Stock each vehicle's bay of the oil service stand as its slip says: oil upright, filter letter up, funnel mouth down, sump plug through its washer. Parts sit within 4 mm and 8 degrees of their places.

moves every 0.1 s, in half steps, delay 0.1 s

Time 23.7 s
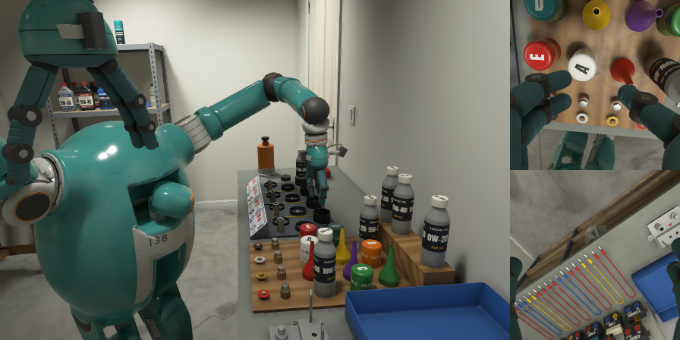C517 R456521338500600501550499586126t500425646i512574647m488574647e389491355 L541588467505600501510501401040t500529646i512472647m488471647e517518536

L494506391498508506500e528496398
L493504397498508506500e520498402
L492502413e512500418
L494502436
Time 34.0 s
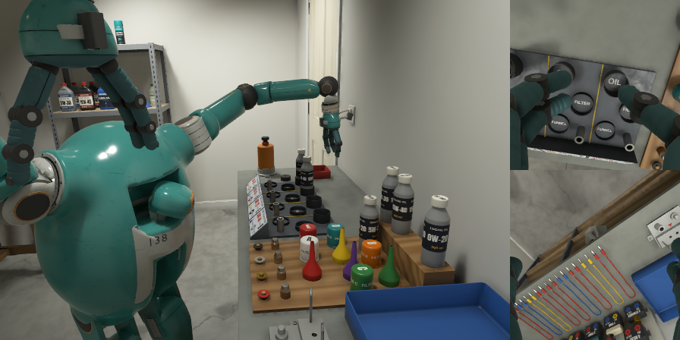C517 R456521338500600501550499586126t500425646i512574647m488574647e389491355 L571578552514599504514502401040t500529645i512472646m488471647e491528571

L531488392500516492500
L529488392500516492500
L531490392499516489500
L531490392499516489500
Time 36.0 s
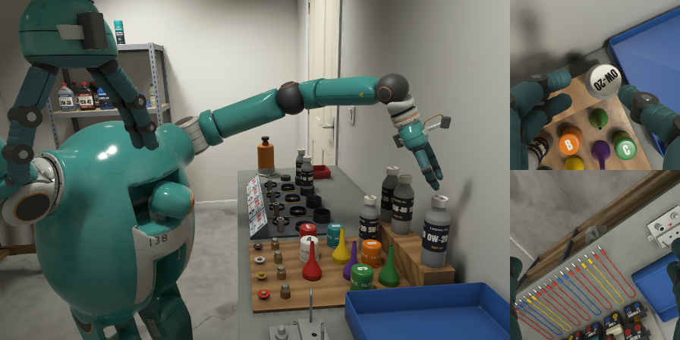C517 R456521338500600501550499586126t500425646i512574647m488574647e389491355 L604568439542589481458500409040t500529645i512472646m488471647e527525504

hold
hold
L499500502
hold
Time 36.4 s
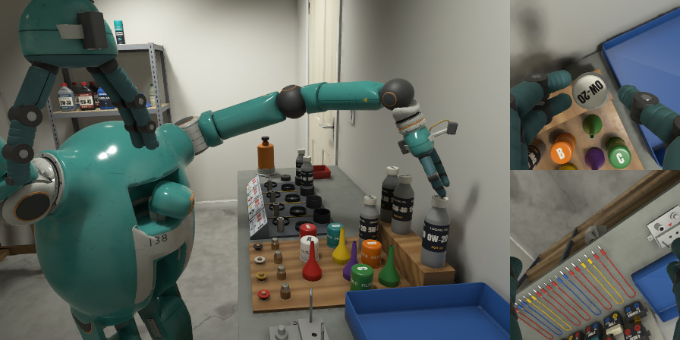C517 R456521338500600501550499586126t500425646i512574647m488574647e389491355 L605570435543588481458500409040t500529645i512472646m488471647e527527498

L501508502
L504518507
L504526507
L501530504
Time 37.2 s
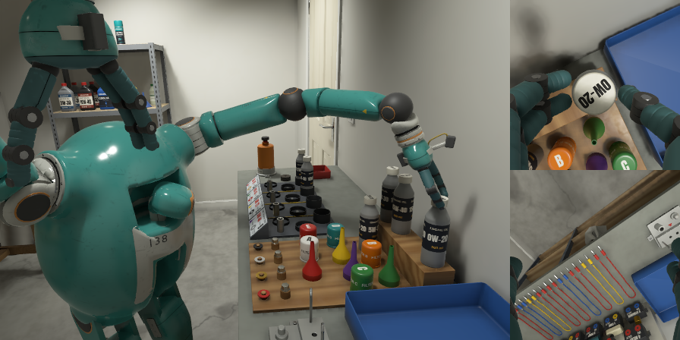C517 R456521338500600501550499586126t500425646i512574647m488574647e390492355 L605578436543588481458500409040t500529645i512472646m488471647e528529500

hold
L500502500
hold
hold
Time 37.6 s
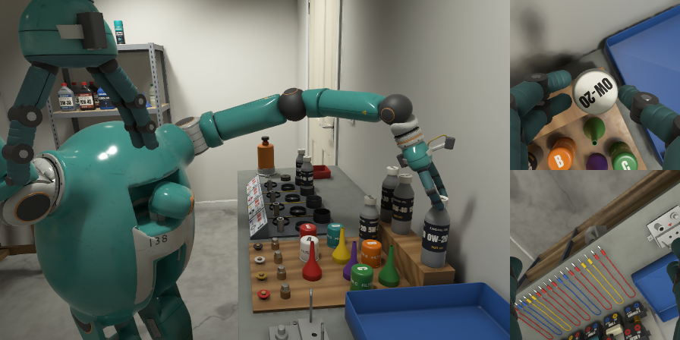C517 R456521338500600501550499586126t500425646i512574647m488574647e389491355 L605579436543588481458500409040t500529645i512472646m488471647e528529500

Lt500497500i500504500m500505500
Lt500496500i500505500
Lt500496500m500505500
Lt500496500i500505500m500506500
Lt500496500i500505500m500505500
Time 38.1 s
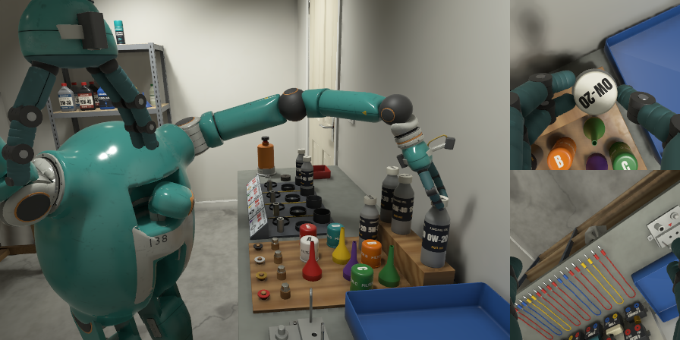C517 R456521338500600501550499586126t500425646i512574647m488574647e389491355 L605579436543588481458500409033t500526645i512476646m488476647e528529500

Lt500501500m500501499
Lt500499500i500501500m500502499
Lt500492498i500504499m500506498
Lt500485495i500508497m500511497
Lt500483494i500512496m500514496
L500496500
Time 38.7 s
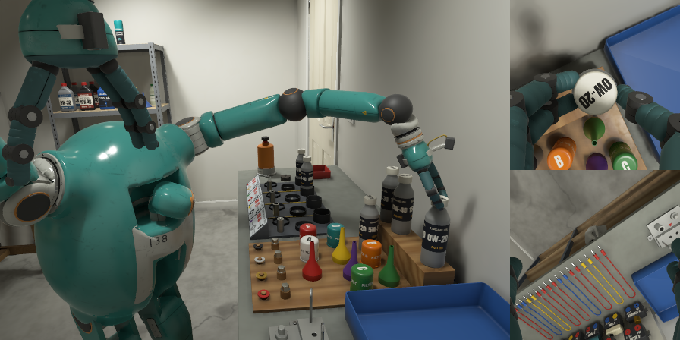C517 R456521338500600501550499586126t500425646i512574647m488574647e389492355 L605579436543588481458500409028t500524645i512479646m488478647e528529500

L496474499
L488448499
L464430503501498498500
L436428508500496500500
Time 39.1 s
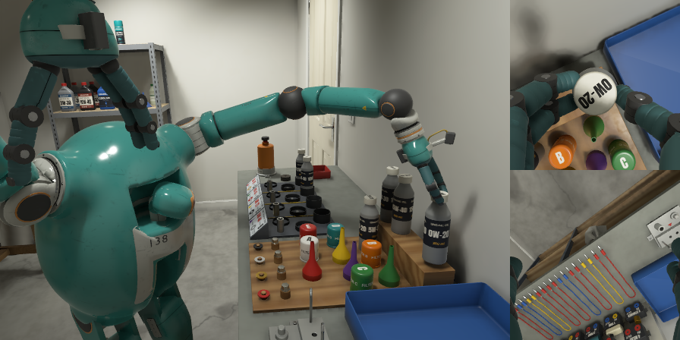C517 R456521338500600501550499586126t500425646i512574647m488574647e389492355 L605574436543588481458500409027t500524645i512479646m488479647e527527500

L414446520500492500500
L406470533500488500500
L408492550500488500500
L416502564500488500500
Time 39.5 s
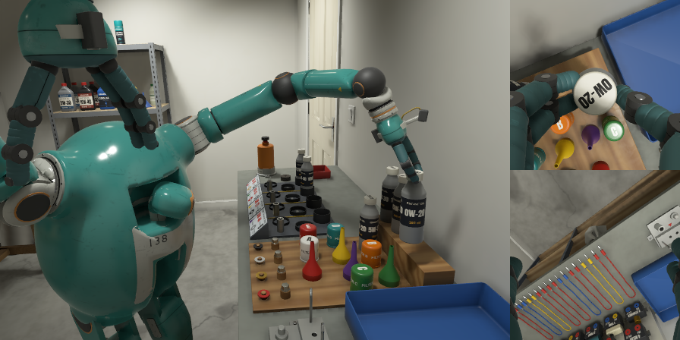C517 R456521338500600501550499586126t500425646i512574647m488574647e389491355 L588563440544588483464501407027t500524645i512479646m488479647e523517513

L429508580499486502500
L439508589499486502500e465494590
L451508597499488502500
L460508601500488500500
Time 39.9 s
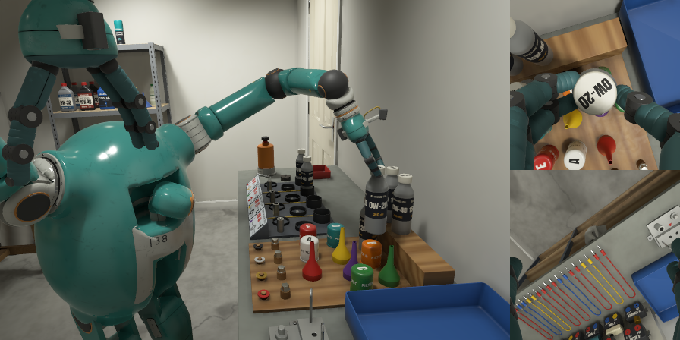C517 R456521338500600501550499586126t500425646i512574647m488574647e389491355 L572565456546588487473500404027t500524645i512479646m488479647e517515532

L472512604502486501500
L478510606501486502500
L482510605501488502500
L485508608500488500500
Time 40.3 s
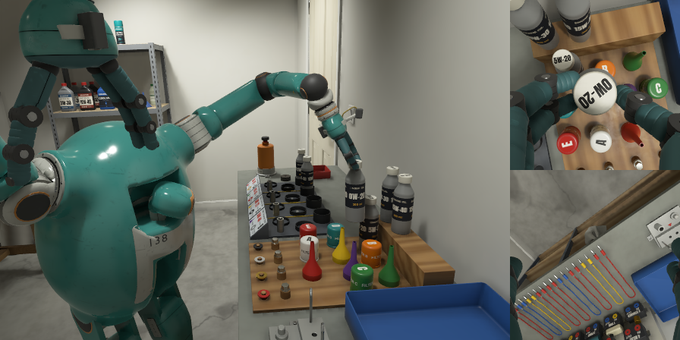C517 R456521338500600501550499586126t500425646i512574647m488574647e389491355 L565567478547588492482500402027t500524645i512479646m488479647e508519551

L488508607500486500500
L490510607502486501500
L492510608502488501500
L494508608500488500500
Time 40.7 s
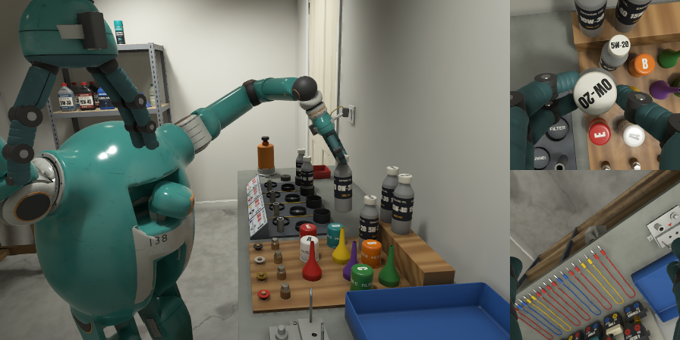C517 R456521338500600501550499586126t500425646i512574647m488574647e389491355 L562570504547588497492500400027t500524645i512479646m488479647e492527569

L494508608500486500500e438534545
L494508606502486501500e442536538
L494510606502488501500
L494510608500488500500
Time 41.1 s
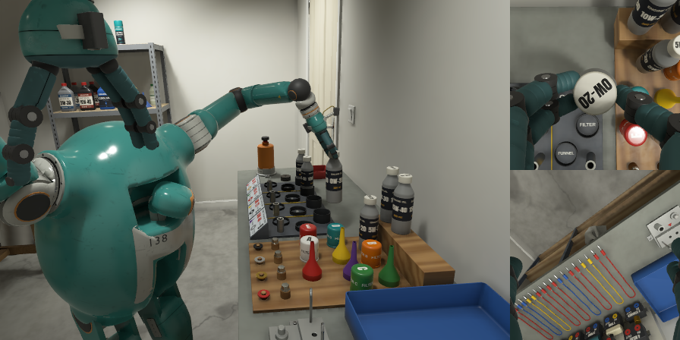C517 R456521338500600501550499586126t500425646i512574647m488574647e389492355 L561572525547588500501500400027t500524645i512479646m488479647e482532576

L492506608500486500500
L488508605500486500500e449524519
L485512608502486501500e450528517
L484514605502488501500e448524515
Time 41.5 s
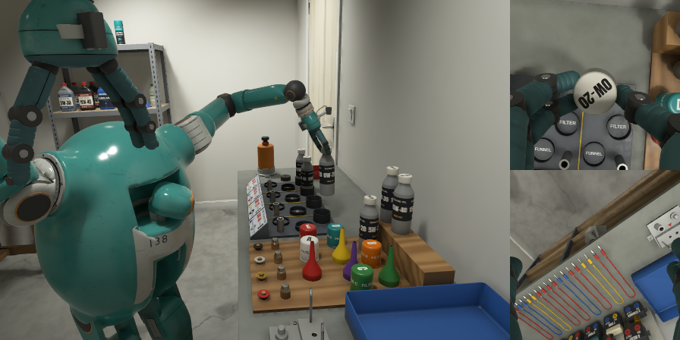C517 R456521338500600501550499586126t500425646i512574647m488574647e389492355 L560574548547588505510500401027t500524645i512479646m488479647e469537582

L481522602500488500500e449520511
L477528593500490500500e450520509
L480536567e461518506
L487538540e474514503
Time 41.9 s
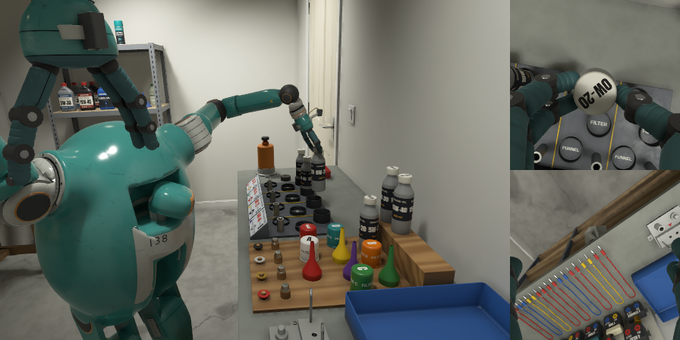C517 R456521338500600501550499586126t500425646i512574647m488574647e389491355 L556579569546588508518500402027t500524645i512479646m488479647e459542584

L495524517
hold
L499498498501498498500
hold
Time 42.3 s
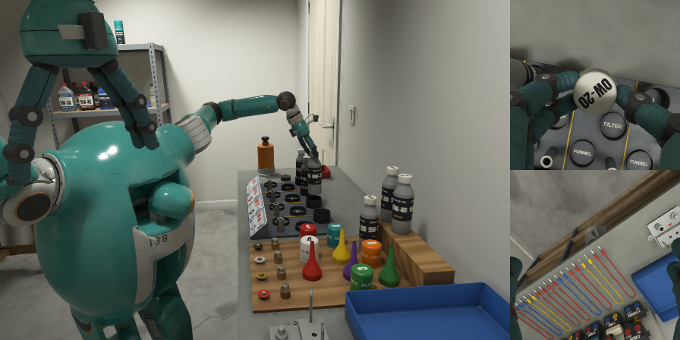C517 R456521338500600501550499586126t500425646i512574647m488574647e389491355 L554585575546588509519500402027t500524645i512479646m488479647e455544585

L498496499500500500500
hold
hold
L503510497501500504500
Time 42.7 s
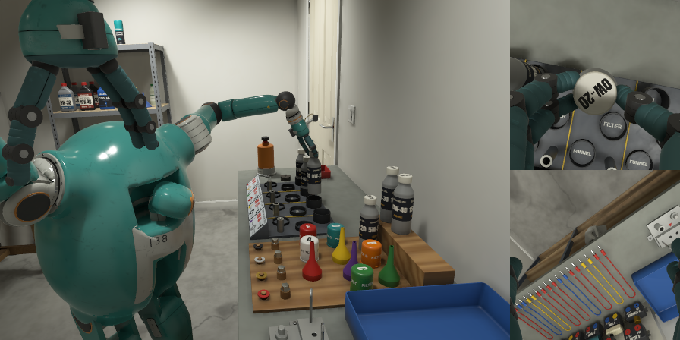C517 R456521338500600501550499586126t500425646i512574647m488574647e389491355 L554585575546588509519500402027t500524645i512479646m488479647e455544585

L503524495502500507500
L503536497503500505500
L500542500
L500544500e501484498
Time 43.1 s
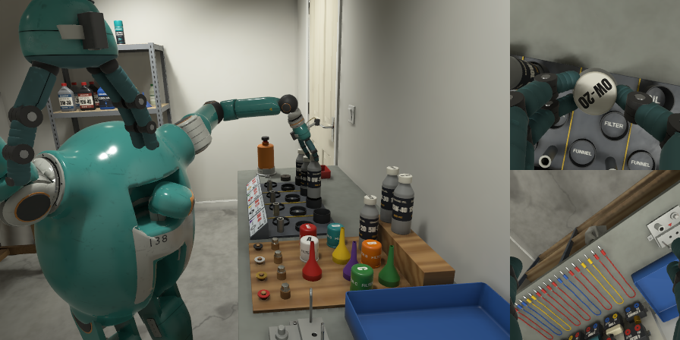C517 R456521338500600501550499586126t500425646i512574647m488574647e389491355 L554590574543590510520502402027t500524645i512479646m488479647e457543584

L498538499e501474498
L499530498e503478497
L500518500e502486499
L500510500e502492499
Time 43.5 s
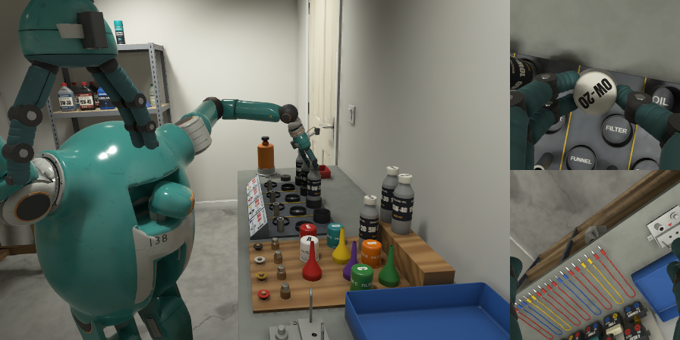C517 R456521338500600501550499587126t500425646i512574647m488574647e389491355 L554598574543590511520502402027t500524645i512479646m488479647e457539584

hold
hold
hold
L500502500t500488496i500509497m500510497
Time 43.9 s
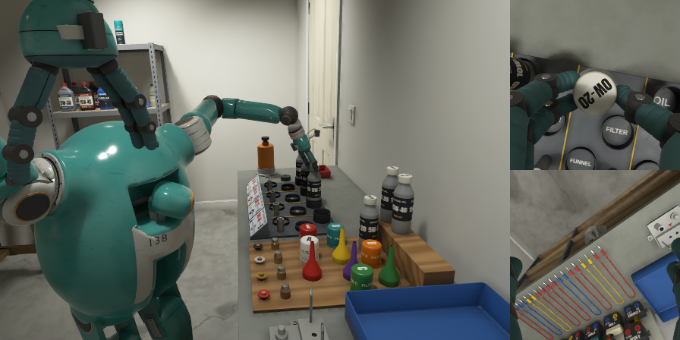C517 R456521338500600501550499586126t500425646i512574647m488574647e389491355 L555599574543590511520502402027t500524645i512479646m488479647e457538584

Lt500496499i500503499m500503499
Lt500501500i500499500m500499500
Lt500502500i500498500m500498500
Lt500503500i500497500m500497500
Lt500504500i500496500m500496500
Lt500503500
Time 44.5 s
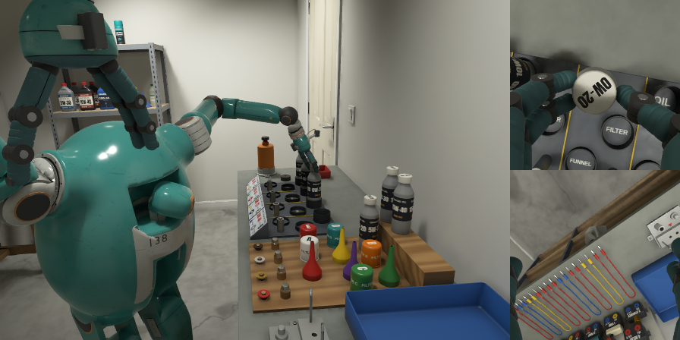C517 R456521338500600501550499586126t500425646i512574647m488574647e389491355 L554599574543590511520502402034t500527645i512476647m488476647e457538584

Lt500501500i500497500
L500494500
L501472498
L503446495i500501500
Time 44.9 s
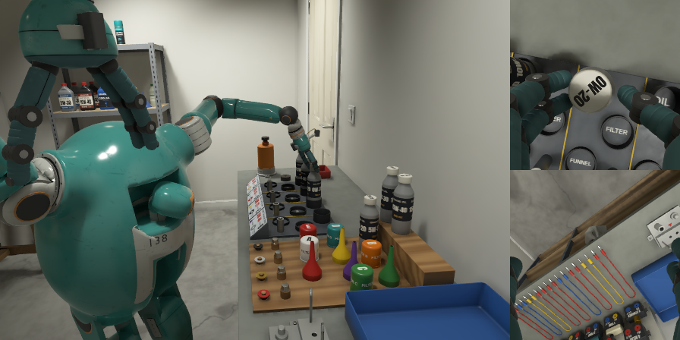C517 R456521338500600501550499586126t500425646i512574647m488574647e389491355 L554598574543590511520502402039t500529645i512472647m488473647e457538584

L513432475i500499500m500498500
L526432451499500502500e539490494
L536448427499498502500t500501500i500499500e561488488
L547464411499496502500e576480479
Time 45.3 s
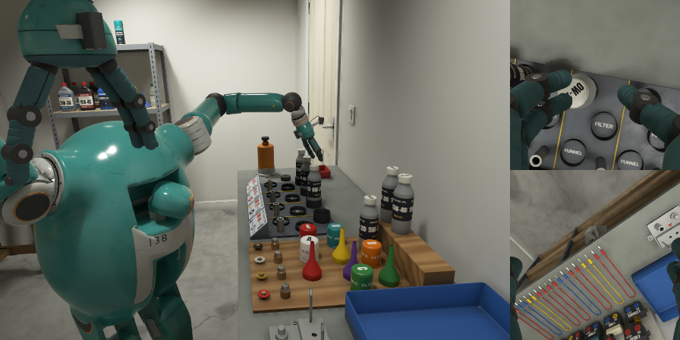C517 R455521338500600501550499586126t500425646i512574647m488574647e389491355 L558584567543590510520502402040t500529645i512472647m488472647e461536583

L550476400499494504500e586476472
L550478400
L550478398498496501500
L550482400497496503500
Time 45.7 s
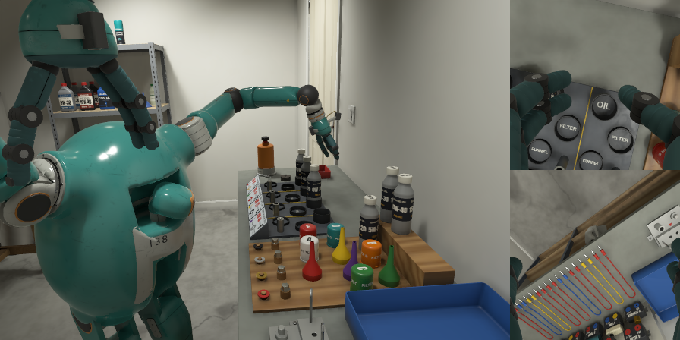C517 R456521338500600501550499586126t500425646i512574647m488574647e389492355 L568579546540591511523502403041t500530645i512472647m488471647e478531578

L550482400499496504500
L552482400499494502500
L552480398498494501500
L550480400497496503500e572480424
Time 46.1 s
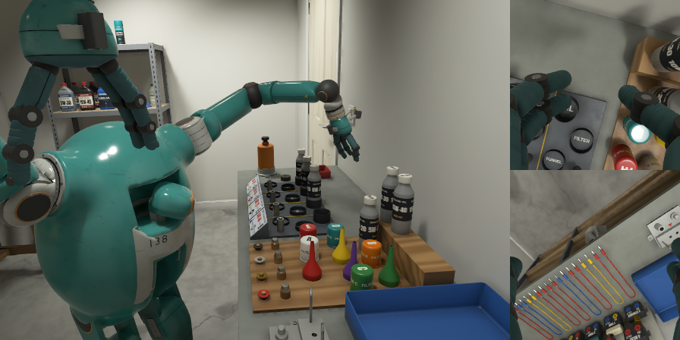C517 R456521338500600501550499586126t500425646i512574647m488574647e389492355 L581574522537592512527501404041t500530645i512472647m488471647e501526562

L549480401497496503500e568478417
L550480400499496502500e564482410
L550484400499496502500e559486404
L550482400498496501500
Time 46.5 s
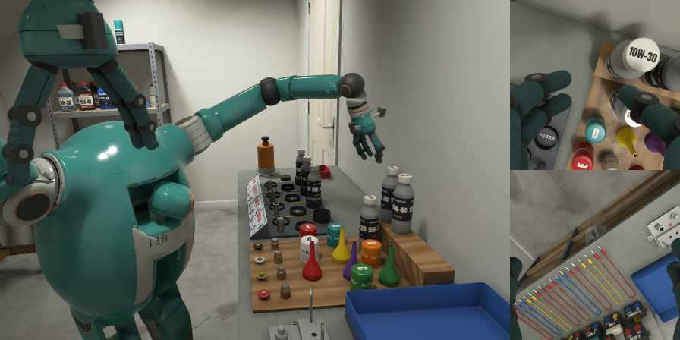C517 R456521338500600501550499586126t500425646i512574647m488574647e389491355 L590570503535593512530501404041t500530645i512472647m488471647e512523548

L549486401498496501500
L546492405499496502500
L537506423499498502500
L526516449
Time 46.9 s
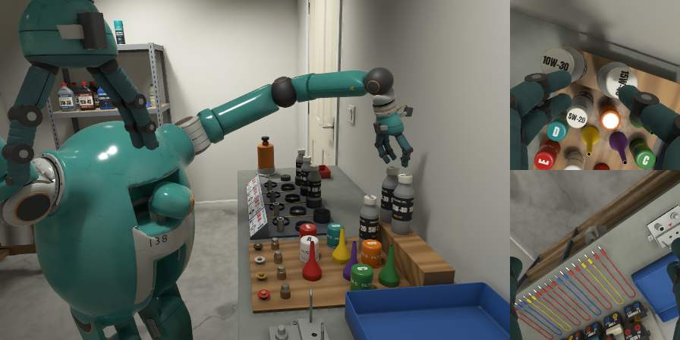C517 R456521338500600501550499586126t500425646i512574647m488574647e389491355 L600568483532594512532501405041t500530645i512472647m488471647e523522525

L513516476
L504506493
hold
hold
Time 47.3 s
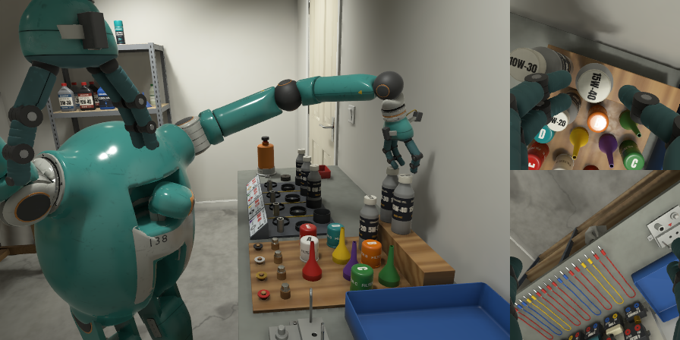C517 R456521338500600501550499587126t500425646i512574647m488574647e389491355 L603570478532594512533501405041t500530645i512472647m488471647e525524516

L504512501
L506524500
L506530502
L502528501
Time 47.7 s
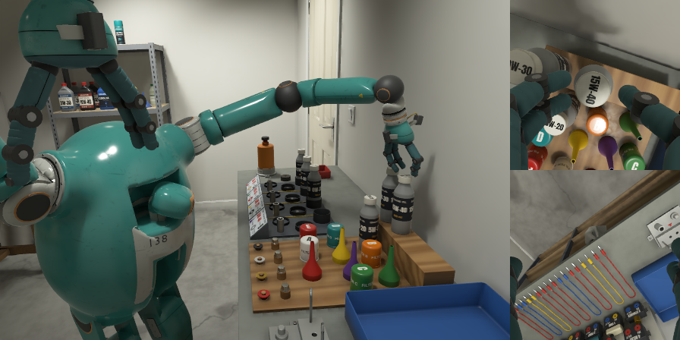C517 R456521338500600501550499586126t500425646i512574647m488574647e389492355 L603573478532594512532501405041t500530645i512472647m488471647e526525516

L500526500
L498520499
L500512500
hold
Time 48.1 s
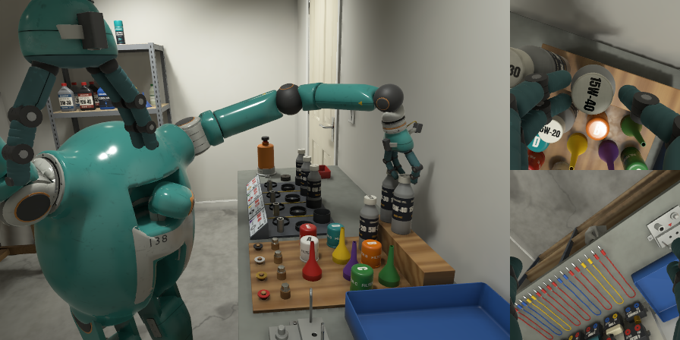C517 R456521338500600501550499586126t500425646i512574647m488574647e389491355 L603578478532594512532501405041t500530645i512472647m488471647e526527517

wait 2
Lt500496500i500505500m500506500
hold
Lt500496500i500505500m500506500
Lt500496501i500505500m500501500
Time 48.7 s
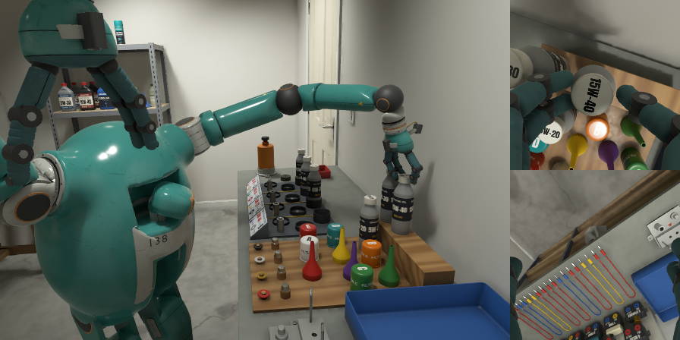C517 R456521338500600501550499586126t500425646i512574647m488574647e389491355 L604578478532594512533501405035t500527645i512475647m488475647e526527517

Lt500496501i500505500
Lt500501500i500505500
L500502500t500496499i500503499m500505499
Lt500490496i500507497m500509497
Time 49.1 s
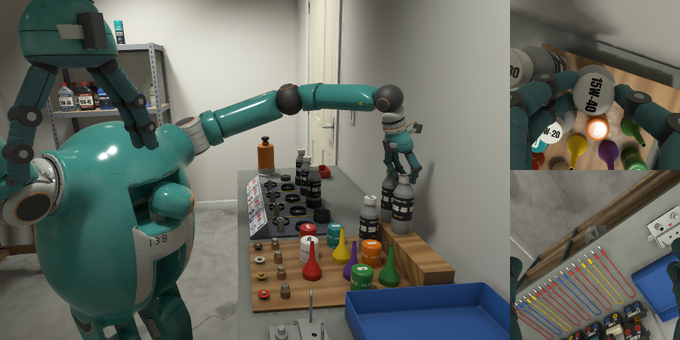C517 R456521338500600501550499586126t500425646i512574647m488574647e389491355 L604578478532594512532501405030t500524646i512478647m488476647e526527517

Lt500485494i500510496m500512496
Lt500486495m500511497
L500484500t500489497i500508498m500509498
L498458499
